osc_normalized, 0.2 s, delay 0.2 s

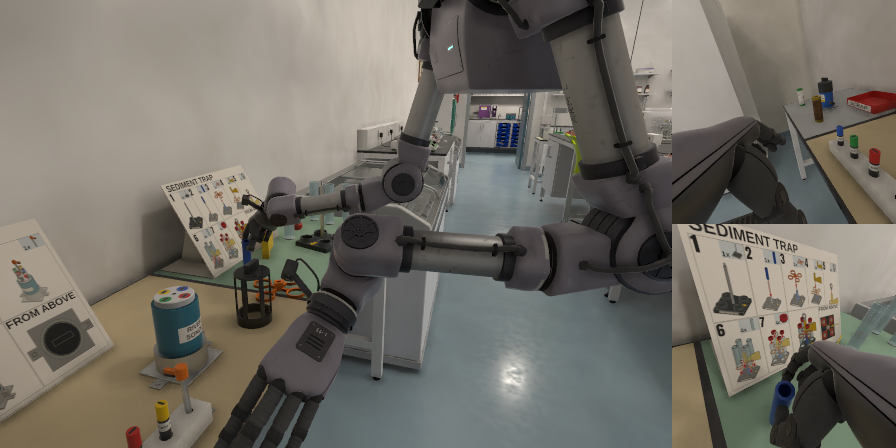R 537 -366 883, 36 20 -91, 36 -93 -6, 9, tips 15 28 108, 22 60 110, 5 44 66, -12 41 57, -27 38 53. L 325 315 931, 44 12 -89, -16 -96 -21, 96, tips 15 12 123, 26 -105 124, 5 -106 125, -16 -106 122, -40 -102 103. Base. Camera 204 681 1284, 7 -95 -29, -100 -7 0

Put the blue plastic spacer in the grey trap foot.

[0.059, -0.079, 0.185, 0.002, 0.011, -0.040, 1.00, 0.000, 0.000, 0.000, 0.000, 0.000, 0.000, 0.000, 0.006, -0.005, 0.000, 0.000, 0.000, 0.000, 0.000, 0.000, 0.000, 0.000, 0.000, 0.000, 0.000, 0.000, -1.00, 0.000, 0.000, 0.000, 0.000, 0.000, 0.000, 0.000, 0.000, 0.000, 0.000, 0.000, 0.000, 0.000, 0.000, 0.000, 0.000, 0.000, 0.000]
